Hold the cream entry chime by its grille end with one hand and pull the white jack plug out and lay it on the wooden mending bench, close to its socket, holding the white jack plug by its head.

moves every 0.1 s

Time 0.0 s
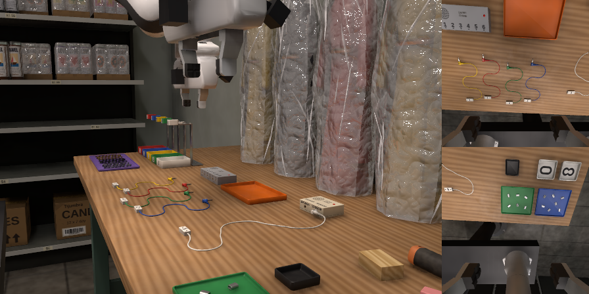C509 R495496372500600500546500411080e392420314 L481512506500600500546500411080e368421494

L500500500500500500496
R503503507500497500500 L501501499502503499500
R509507518501493500500 L503502496504507498488
R515513529502488499500 L505504494507510498500
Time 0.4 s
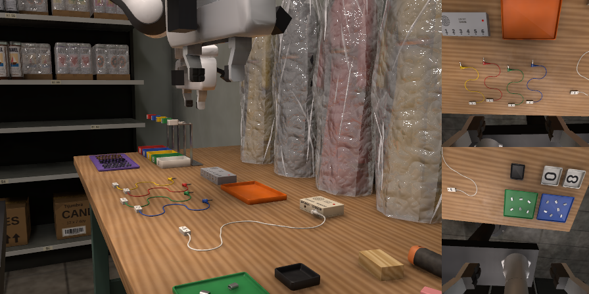C509 R497498378500600501552501415080e396419316 L482512505502600504539503408068e368421493

R519517537503485499500 L506505493509513497492
R520518542503483499500 L507505491510515497500
R521519543503482499500 L507505491511516496493
R521519543503483499500 L507505490511516496500
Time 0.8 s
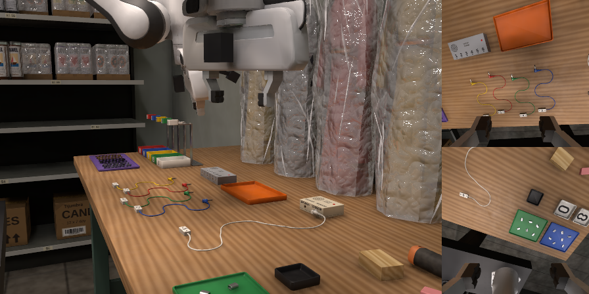C509 R506506396500600505573503432080e413415325 L485514501510598519517517403054e369421492

R521519543503483499500 L507504491510516496492
R521519543504482498500 L507505492510516496500
R521520542504483498500 L507505491510515496493
R521520543504483499500 L507505491510515496500
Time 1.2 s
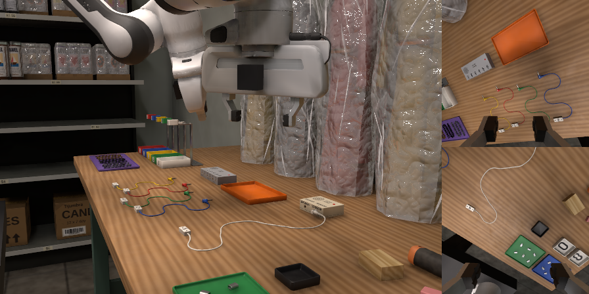C509 R515514415499600509588505454080e429416339 L488516497521593530495532405039e369421490

R522520543503483499500 L508505491510516496493
R521520542503483498500 L507505491510516496500
R521521542504483498500 L507506491510515496493
R521521542504483499500 L507505491510515496500
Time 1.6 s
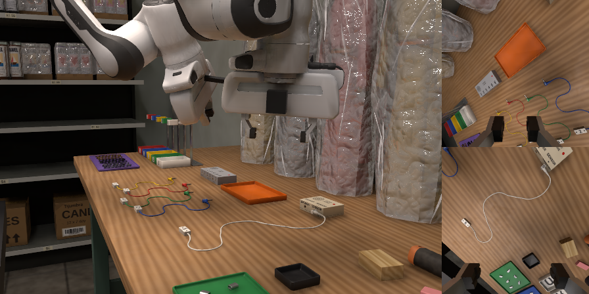C509 R525523433498599513598505479080e444422353 L491519493534586538475547415025e371422489

R522521542504483499500 L507504491510516496494
R522522541504483498500 L507504491510515496500
R521522541504483498500 L507505491510515497500
R521523541504483499500 L507505490510516497500
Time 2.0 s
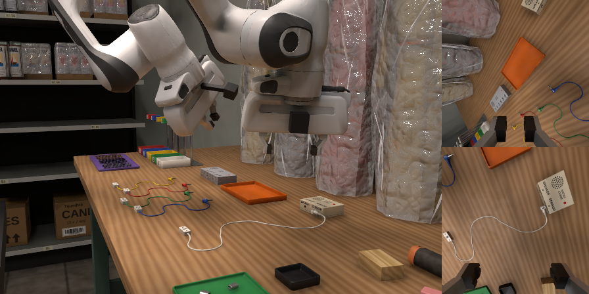C509 R534533452495599516600504506080e457434365 L494520489548577541459561432019e373423488

R522524540504483499500 L507505491510516496500
R522526539503483498500 L508505490510516496500
R522526538504483498500 L508504490510516496500
R521528537504483499500 L507504491510515497500
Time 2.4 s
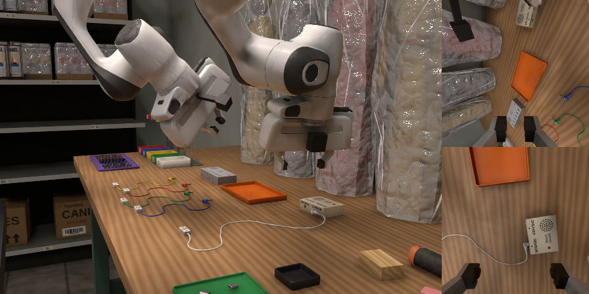C509 R543544469491598519594502533080e469452376 L498523485562568539449573455019e376424488

R521531534503484499500 L507505491510515497500
R518531527503489499500 L507504491508514497500
R512526518502496499500 L505504494506510498500
R508516508 L503501496504506498500
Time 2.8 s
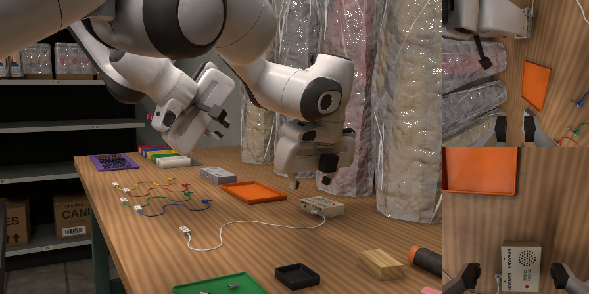C509 R549556479489598519589501546080e476475383 L500524481572561534445579473019e378426487

hold
hold
hold
R500503501
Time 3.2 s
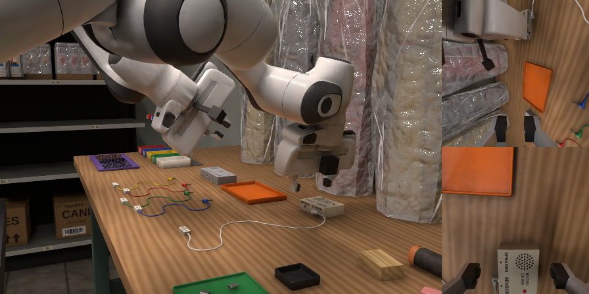C509 R550557479490597520589500545080e476477384 L500524481572560534446580474019e379426487

R502513501
R503524501
R502525500
R501518500500500500460
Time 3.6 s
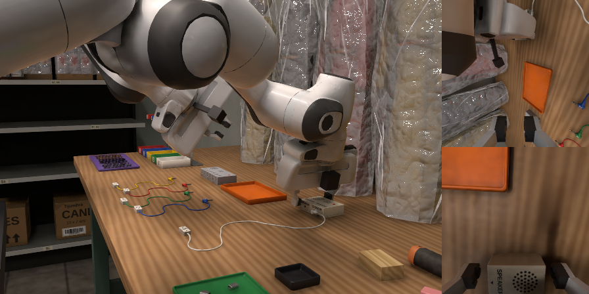C509 R551566480489597520589501545080e477484385 L500524481572560534446580474019e379426487

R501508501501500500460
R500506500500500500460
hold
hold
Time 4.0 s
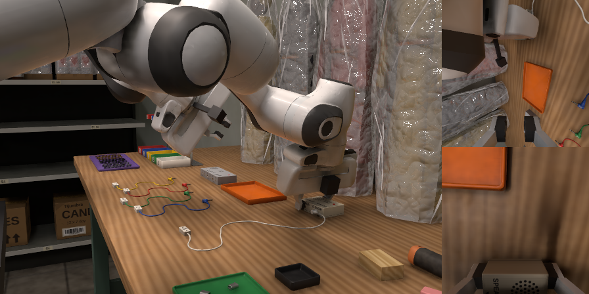C509 R551568480490597520589500545060e477486385 L500524481572560534446580474019e379426487

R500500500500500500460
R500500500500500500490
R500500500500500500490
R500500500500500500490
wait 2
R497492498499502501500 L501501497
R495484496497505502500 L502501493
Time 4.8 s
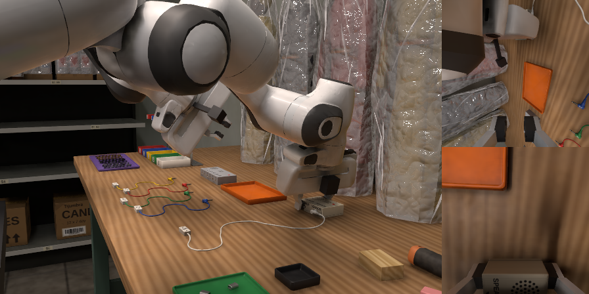C509 R550567479489598519590501544060e477485385 L501524481572560534446580474019e379426487

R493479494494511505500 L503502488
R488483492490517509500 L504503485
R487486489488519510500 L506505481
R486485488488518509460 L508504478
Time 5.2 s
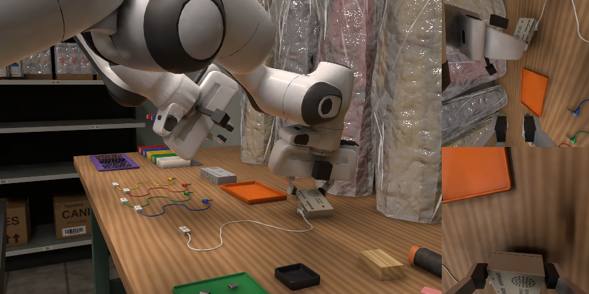C509 R546559476482598510597515521062e475480385 L503526474572560534446580474019e381428485

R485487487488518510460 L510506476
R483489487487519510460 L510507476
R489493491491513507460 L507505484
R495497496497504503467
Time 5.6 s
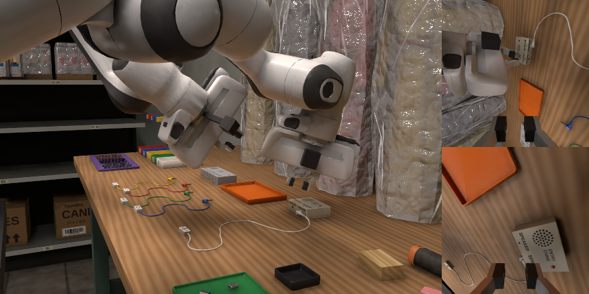C509 R540554471471596501596529492022e475477385 L506528465572560534445580474019e385431482

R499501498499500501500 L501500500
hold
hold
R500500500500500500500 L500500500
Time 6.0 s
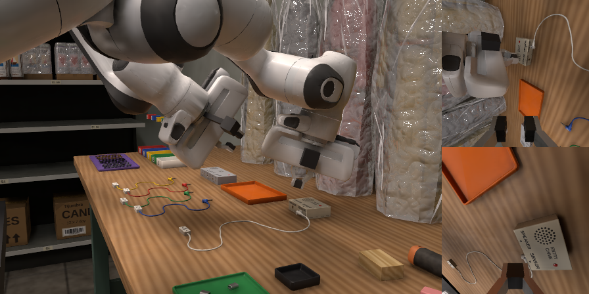C509 R540554471471596500595529492000e475477385 L507528465572560534446580474019e385431482

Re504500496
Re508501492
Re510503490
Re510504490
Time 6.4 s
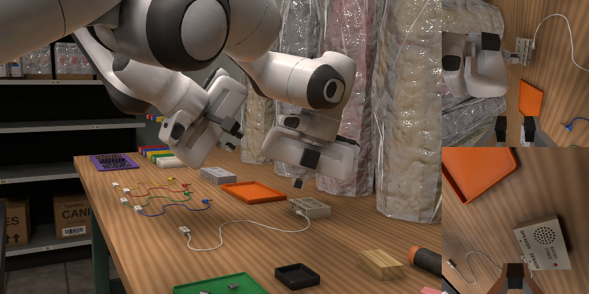C509 R540554471471596500595529492000e477478383 L507528465572560534446580474019e385431482

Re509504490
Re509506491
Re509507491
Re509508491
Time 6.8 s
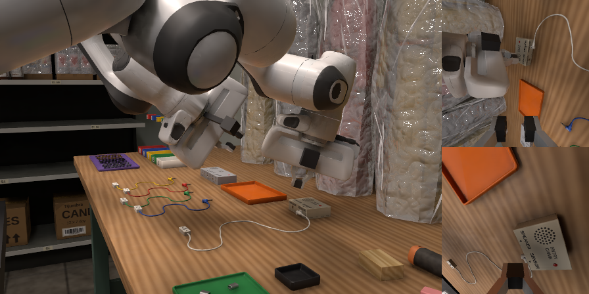C509 R540554471471596500595529492000e481480379 L507528465572560534446580474019e385431482

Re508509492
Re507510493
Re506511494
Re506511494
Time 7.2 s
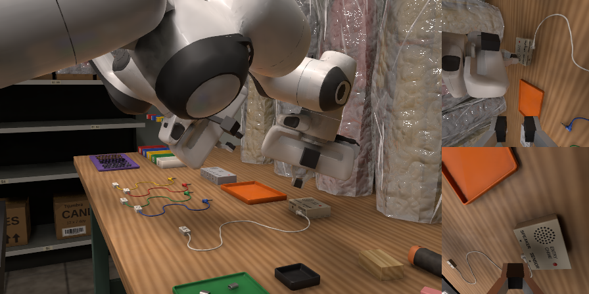C509 R540554471471596500595529492000e485484375 L507528465572560534446580474019e385431482

Re505512495
Re504512496
R501502501502498499540e505510494
R503504505506493495540e507504489
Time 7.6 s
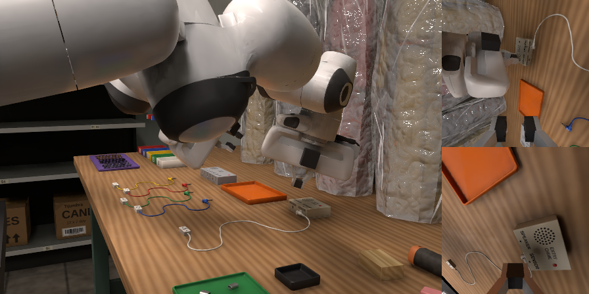C509 R540554471472596501596528493000e487489373 L507528465572560534446580474019e385431482

R505507508509488492540
R505507509510486491540
R506507509510487490540
R506507509510487490540
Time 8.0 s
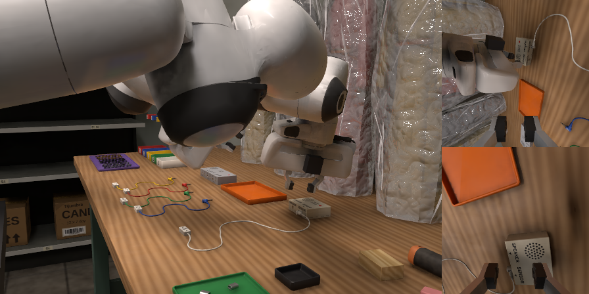C509 R543557475484598510598515515046e490489367 L507528465572560534446580474019e385431482

R505507508510488491534
R504507507509490493500
R504505504506493495500
R501503503
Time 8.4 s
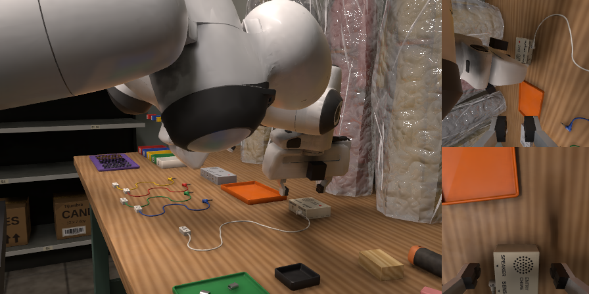C509 R544560478492598520595501532080e492489363 L507528465572560534446580474019e385431482

R500500500501499499500
R500500500
hold
R500504500
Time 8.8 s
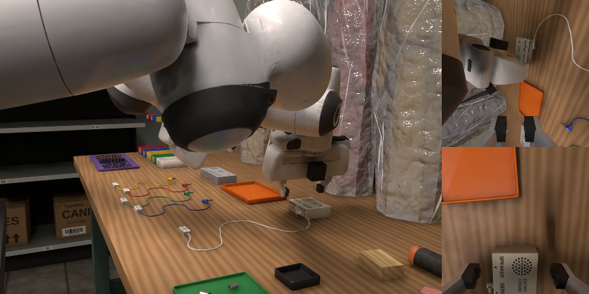C509 R544560478493597521594500533080e492489363 L507528465572560534446580474019e385431482

R500513500
R500519500
R499517500
R500511500500500500460
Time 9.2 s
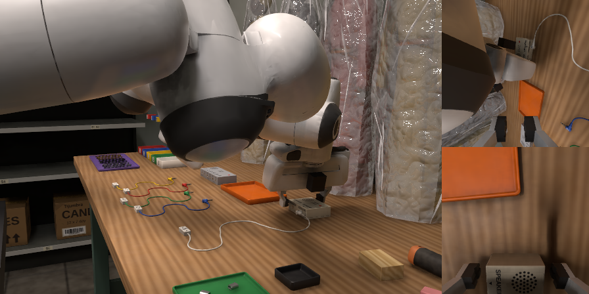C509 R544566478493597521595500533080e492493364 L507528465572560534446580474019e385431482

R500506501500500500460
R499503500500500500460
hold
hold
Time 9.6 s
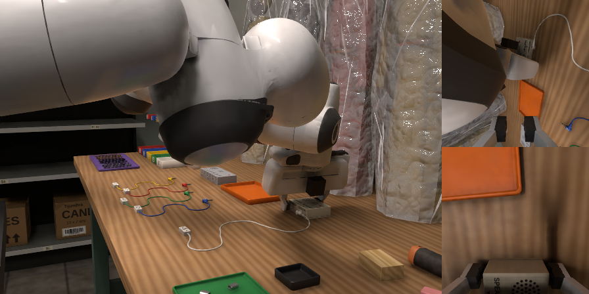C509 R544568478493597521595500533061e492493364 L507528465572560534446580474019e385431482

R500500501500500500460
R500500501500500500490
R500500500500500500490
R500500500500500500490
hold
R500500500
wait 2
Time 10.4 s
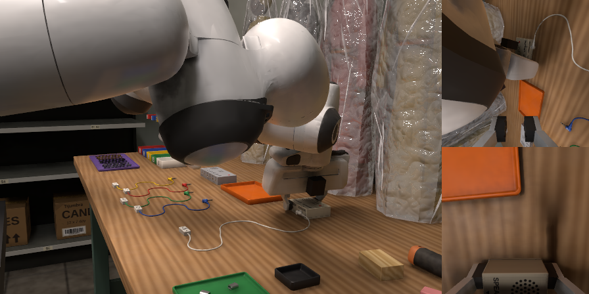C509 R544568478493597521595500533060e492493365 L507528465572560534446580474019e385431482

R499493498499502501500 L500500498
R497486497497505503500 L501500497
R495482495494509506500 L501500495
R500500500500500500500 L500500500
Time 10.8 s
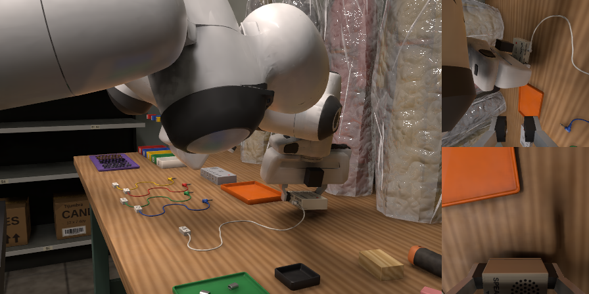C509 R543563477490598518597506525060e492490365 L507528463572560534446580474019e386432481

hold
hold
hold
hold
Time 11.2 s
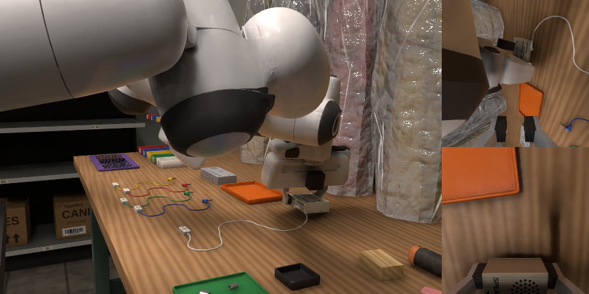C509 R544565477492598520596502529060e492491364 L507528464572560534446580474019e386432481

L499500501
R500499500499501501500 L493499507
R500497499498503502500 L488498514
R499492496496506504500 L487499515
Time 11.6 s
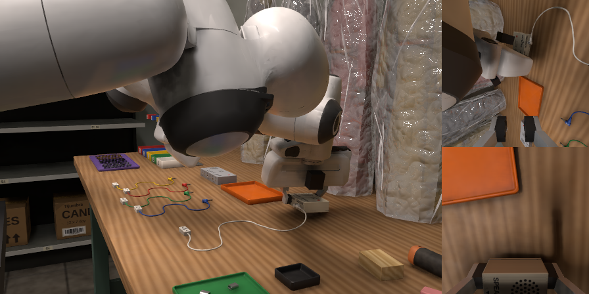C509 R544564477490598518597505525060e492491365 L503528468573560534446580474019e383430482

R500488493493510506500 L491499511
R498485491490514508500 L495500507
R494485491489516510500
R491485489488516511500 L502502498
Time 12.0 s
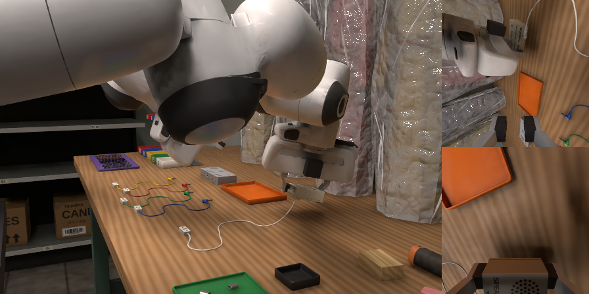C509 R542558473480598508598520501060e490488368 L502528470572560534446580474019e381428484

R489486488488516511500 L506503495
R487487488488516510500 L509506491
R486489487488516510500 L513507488
R485491488488516511500 L516508486
